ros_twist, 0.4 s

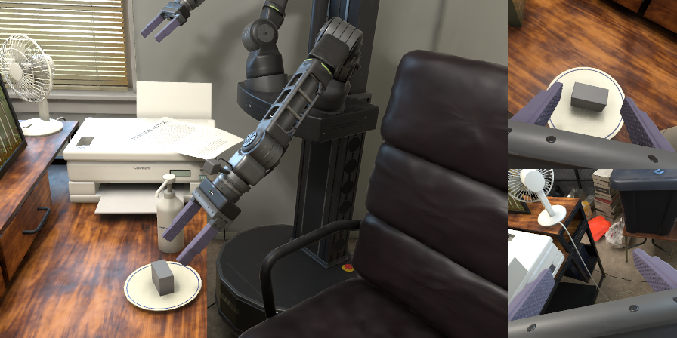R 392 -378 358, 79 2 -61, -1 -100 -4, 110. L 727 464 95, 70 -9 -70, -14 -99 -1, 82. Camera 1087 1202 656, -54 -73 -42, -82 57 5

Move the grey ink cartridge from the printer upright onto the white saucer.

right_twist: {linear: {x: 0.000, y: 0.000, z: 0.000}, angular: {x: 0.00, y: 0.00, z: 0.00}}
right_gripper: {position: 0.110}
left_twist: {linear: {x: -0.049, y: 0.009, z: 0.074}, angular: {x: 0.00, y: 0.00, z: 0.00}}
left_gripper: {position: 0.082}
